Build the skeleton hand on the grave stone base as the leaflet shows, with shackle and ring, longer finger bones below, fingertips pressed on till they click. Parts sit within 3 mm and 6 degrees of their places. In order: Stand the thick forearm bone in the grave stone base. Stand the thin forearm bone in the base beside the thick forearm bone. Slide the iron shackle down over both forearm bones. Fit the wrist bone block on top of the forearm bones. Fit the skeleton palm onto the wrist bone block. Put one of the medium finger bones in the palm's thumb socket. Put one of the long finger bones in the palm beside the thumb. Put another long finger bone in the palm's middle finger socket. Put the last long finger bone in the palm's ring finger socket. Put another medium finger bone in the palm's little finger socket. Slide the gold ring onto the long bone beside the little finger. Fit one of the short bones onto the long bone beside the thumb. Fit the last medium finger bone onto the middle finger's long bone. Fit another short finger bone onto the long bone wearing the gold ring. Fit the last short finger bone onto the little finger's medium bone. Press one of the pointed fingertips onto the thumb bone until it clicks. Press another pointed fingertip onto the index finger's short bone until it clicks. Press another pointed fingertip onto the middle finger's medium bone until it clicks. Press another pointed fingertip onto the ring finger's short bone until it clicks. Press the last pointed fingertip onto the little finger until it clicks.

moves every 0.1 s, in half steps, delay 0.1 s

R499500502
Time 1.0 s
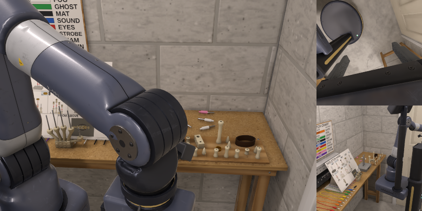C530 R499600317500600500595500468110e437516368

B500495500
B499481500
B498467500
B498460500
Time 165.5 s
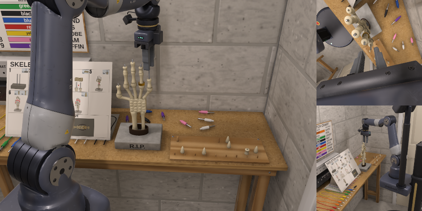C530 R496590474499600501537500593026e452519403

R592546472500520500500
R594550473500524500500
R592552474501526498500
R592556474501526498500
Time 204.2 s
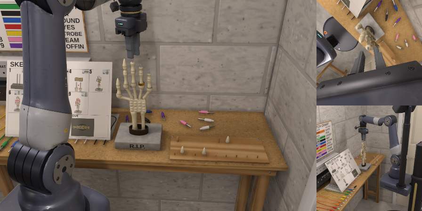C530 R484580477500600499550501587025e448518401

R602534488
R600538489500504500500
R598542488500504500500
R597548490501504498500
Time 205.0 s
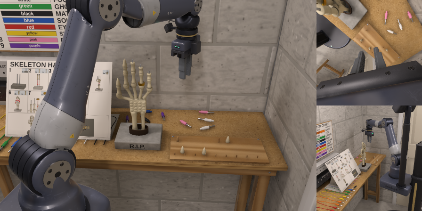C530 R526598473499600499555501583025e470528412

R585564491501504498500
R580568491501506498500
R578574491
R572578491500504500500
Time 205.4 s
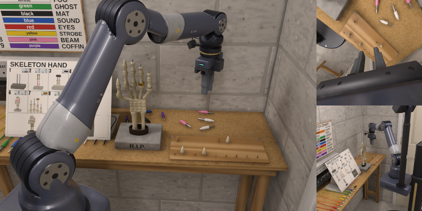C530 R545612471499600500558501581025e483538417

R565582493501504498500
R559588493501506498500
R550592495
R539592495500504500500
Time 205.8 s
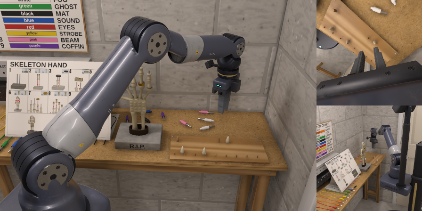C530 R560630470499600500561501579025e495551420

R526588498
R513570498
R505550497
R501526498
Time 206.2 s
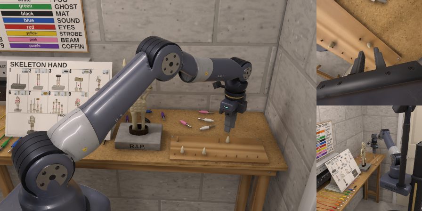C530 R566649469499600500563501578025e502563423

hold
hold
R498498499
hold
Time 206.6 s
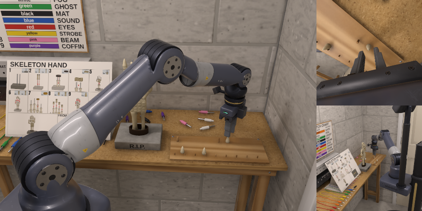C530 R567653469499600500563501578025e503564423

hold
hold
R496496499
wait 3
R496510499
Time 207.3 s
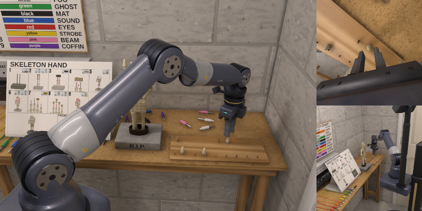C530 R566653469499600500563501578025e503564424

R496524499503500499500
R496534499
R498536499
R498530499
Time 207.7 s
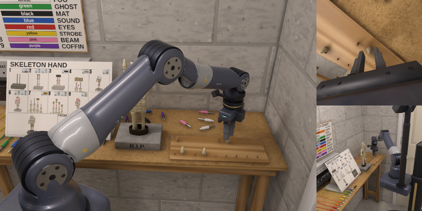C530 R566658469500600501563500578025e503565424

R499520497
hold
hold
R498498499
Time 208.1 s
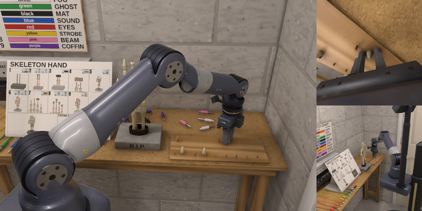C530 R566663469500600501563500578025e504568424

hold
R498498499500500500475
hold
hold
hold
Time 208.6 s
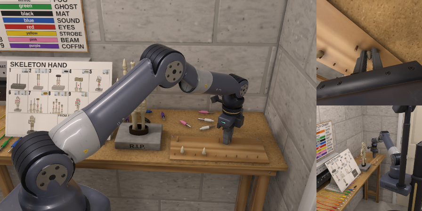C530 R566662469500600501563500578015e504568425

R499496497
R499486497
R498470499
R492446500
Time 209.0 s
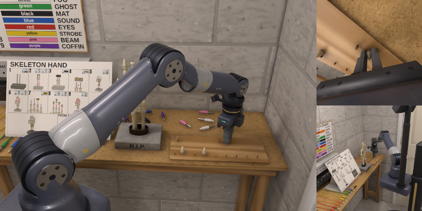C530 R566661469500600501563500578014e504567424

R483424501
R470410501
R458406502
R446406504
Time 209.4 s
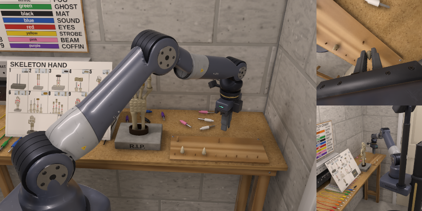C530 R563647470500600501563499578014e499558422

R438412504
R434414505
R432418504
R427422505
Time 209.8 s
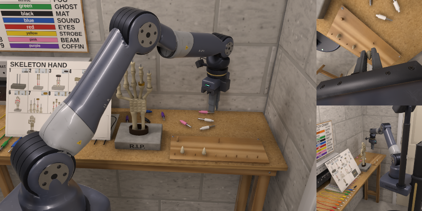C530 R548626471500600501562499578014e488543419

R425424506499502502500
R422426507
R420428507
R419430506500500500500
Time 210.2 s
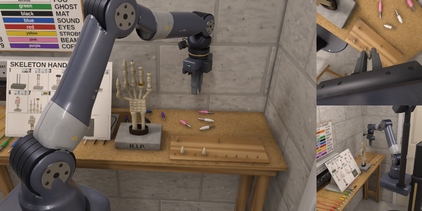C530 R532610473500600501563500577014e476532415

R417432506
R417436506
R414436507
R412438506
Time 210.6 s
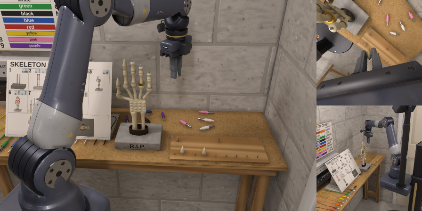C530 R514595474500600501563499577014e464524409

R412440506
R412444506
R412448508
R416456507
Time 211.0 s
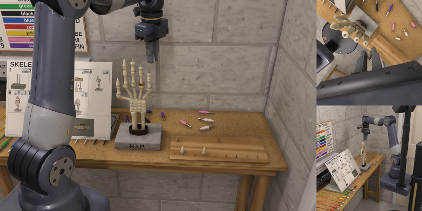C530 R495583476500600501563499577014e454520404

R425466506
R444484504
R466498502
R485502502
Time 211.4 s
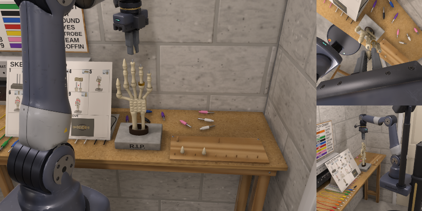C530 R480577477500600501563500578014e447518400

hold
R501500498
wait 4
R503500499
hold
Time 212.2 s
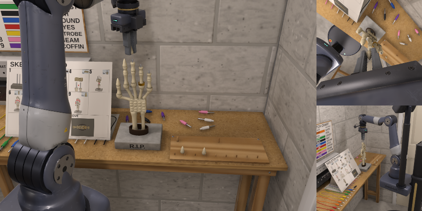C530 R479578478499600501563500577014e447517400

hold
hold
R503508497
R506516495
R506516495
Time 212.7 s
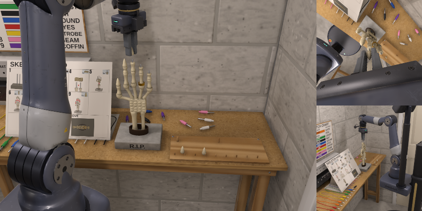C530 R480579478499600500563500578014e447517400

R503512497500502500500
R501510498
R501510498
R501508498
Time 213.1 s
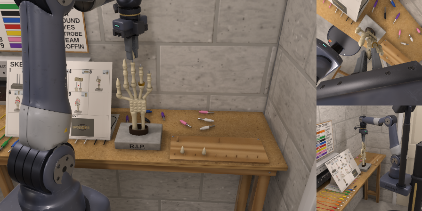C530 R480582477499600500564500577014e447518400

R500508500
hold
R501502498
hold
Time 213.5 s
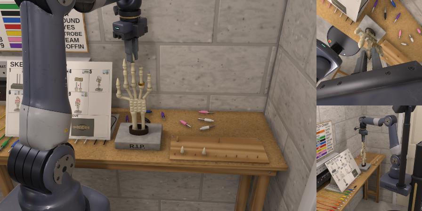C530 R480584477499600500564500577014e447518400

hold
R501502498
R500504500
R500506500
R501508498
R501508498
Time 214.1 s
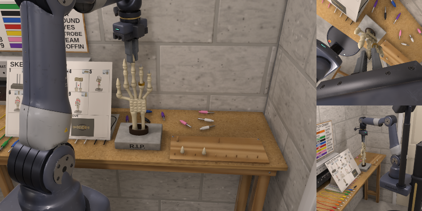C530 R480584478499600500564500577014e447518400

R501510498
R503512499
R503508499
R503504499
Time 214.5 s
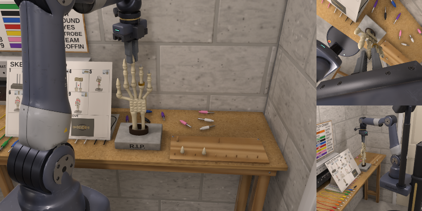C530 R480585477499600501564500577014e447518400

R503496499
R503492499
R501488498
hold
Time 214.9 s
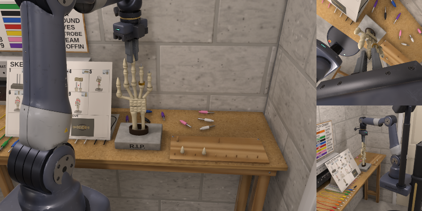C530 R480584477499600500564500577014e447518400

hold
hold
R501504498
R501508498
R501506498
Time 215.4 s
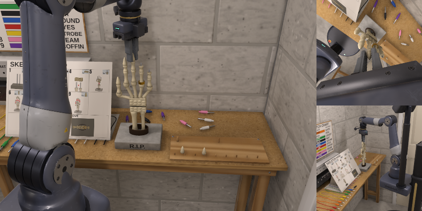C530 R480584477499600500564500577014e447518400

hold
hold
R501498498500500500511
hold
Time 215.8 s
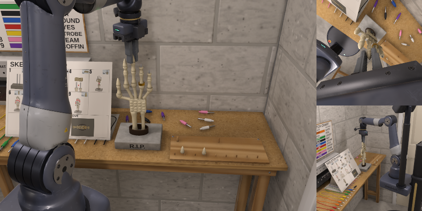C530 R480585477499600500564500577014e447518400

hold
hold
R501494498
R501480498
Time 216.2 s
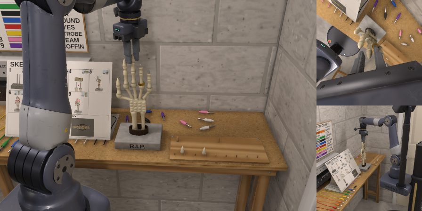C530 R480585477499600500564500577025e447518400

R503460499
R505442497
R516444490
R531466480500502500500
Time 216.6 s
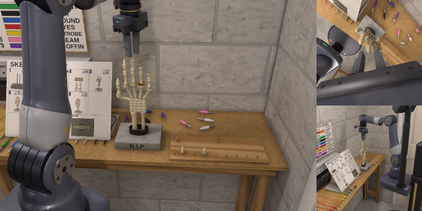C530 R481577477499600501564500577025e447517400

R551500472500506500500
R566534464500508500500
R569558461500508500500
R566572462500510500500
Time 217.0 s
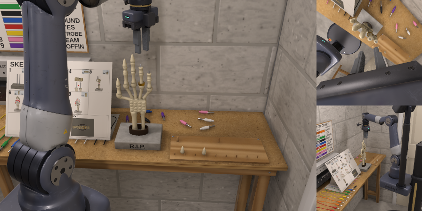C530 R489574473499600501566500575025e450517398

R561580465500512500500
R558584468498512499500
R554588469498512499500
R549592471501512498500
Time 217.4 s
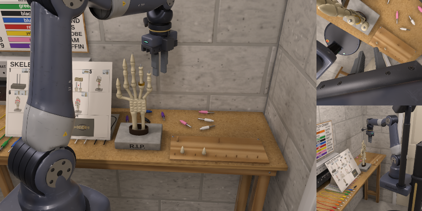C530 R504593464499600500572501569025e455518399

R544592474501512498500
R541594477501512498500
R538598478500512500500
R533598481500512500500
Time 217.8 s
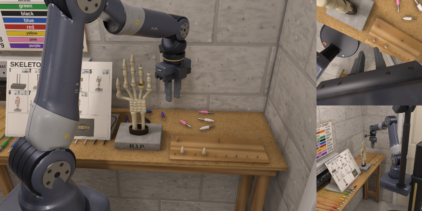C530 R514613459499600500578500562025e462521403

R528602484501512498500
R523604486501510498500
R516600488500508500500
R511592493500508500500
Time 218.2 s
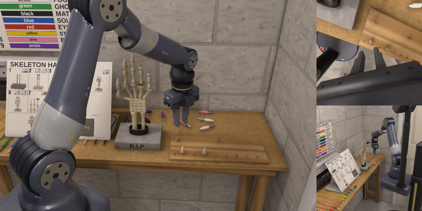C530 R520633456499600500583500556025e472527409

R506572495501506498500
R503548497
R501528498
hold
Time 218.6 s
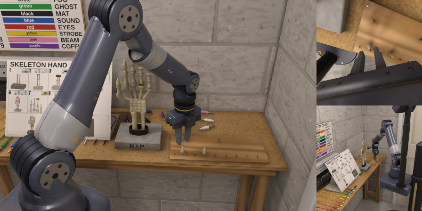C530 R523652455499600500586500551025e479534414

hold
hold
hold
R498512499
R498524499
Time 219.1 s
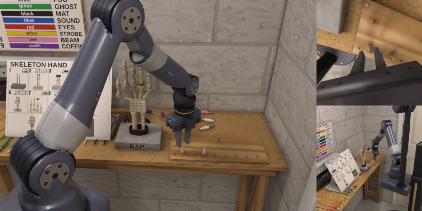C530 R523653455500600500586500552025e479534415

R498534499
R498536499
R499530497
R501518498
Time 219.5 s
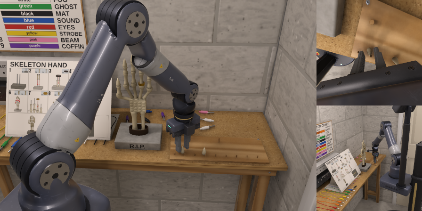C530 R523660455500600500586500552025e482538418

R501508498
hold
hold
R498498499503500499475
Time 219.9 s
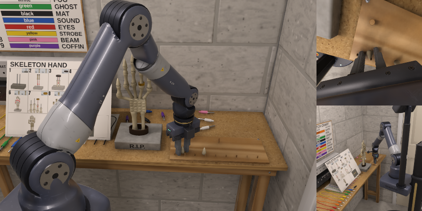C530 R523663455500600500586500552025e483539419

hold
R500498500500500500500
hold
R501498498
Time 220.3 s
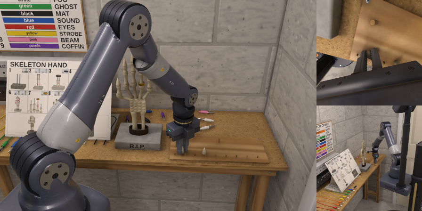C530 R523663455500600501586500552014e483539418

R499486497
R498468499
R496442501500496500500
R492420504500492500500
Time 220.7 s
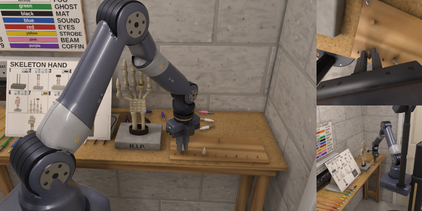C530 R522658455500600501586500552014e482537417

R485404508500488500500
R477398512500486500500
R472398514500484500500
R469398518499480502500
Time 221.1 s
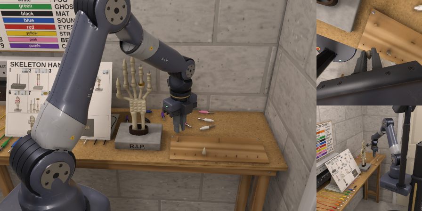C530 R520640457500600501581499558014e472528410

R464398520497478501500
R461400524498480499500
R459404525500480500500
R456404528500478500500
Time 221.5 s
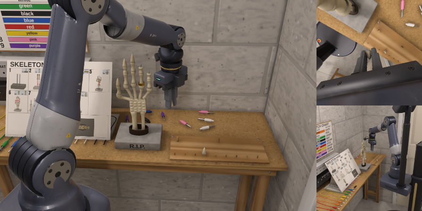C530 R511615462501600500570499571014e462522404

R451406529500480500500
R451408531499480502500
R448410532499480502500
R446414533500484500500
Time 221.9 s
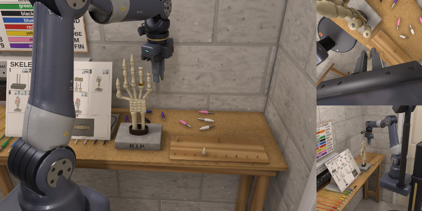C530 R500595469500600500558500582014e454519401

R446424531500488500500
R451438529500490500500
R463464524500492500500
R476488516
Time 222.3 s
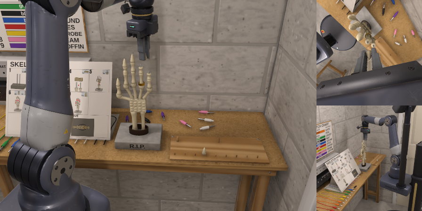C530 R489580475501600500550499587014e450518400

R489500507
R497500501501500503500
hold
hold
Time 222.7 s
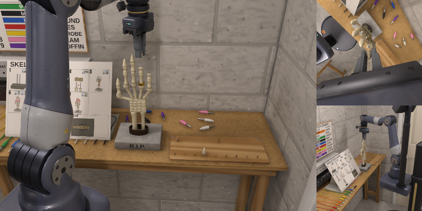C530 R487580477500600500549500587014e449518401

R501512496
R499524496
R499526497
R501520498
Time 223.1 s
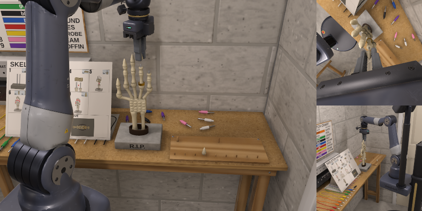C530 R487583477500600500549500587014e450518401

R501516498
R501512498
R501510498
R501508498
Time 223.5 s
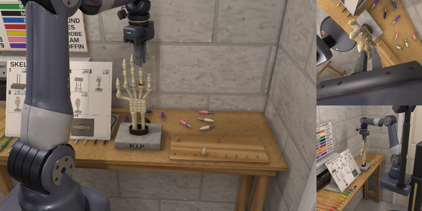C530 R487587477500600501549500587014e450518402

R501506498
hold
hold
hold
R501502498
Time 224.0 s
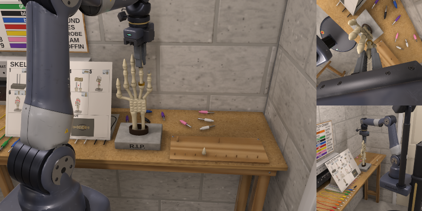C530 R487588477500600500549500587014e450518402

R500506500
R500506500
R501506498
R501508498
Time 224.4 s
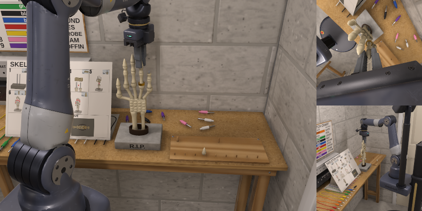C530 R487589477500600501549500587014e450518402

R501512498
hold
hold
R501504498
R501498498
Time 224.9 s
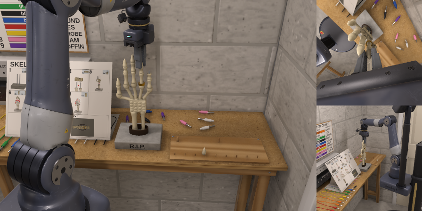C530 R487589477500600501549499587014e450518402

R501492498
R501490498
R501490498
hold
